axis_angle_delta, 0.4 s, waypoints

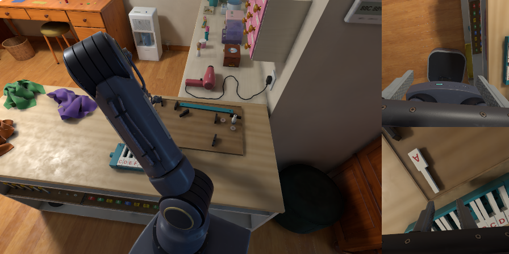R 355 -455 864, -1 -1 -100, -98 19 1, 37. L 375 43 1175, 0 0 -100, 0 -100 0, 110. Base. Head -68 52. Camera 0 -71 1535, 23 -57 -79, -93 -37 0

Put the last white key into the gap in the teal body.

right position: 2.6 -5.0 -1.4; rotation: 0.02 -0.01 1.00 23.7; gripper: 2.0
left position: 0.0 -0.1 0.0
base: 0.0 0.0 0.0
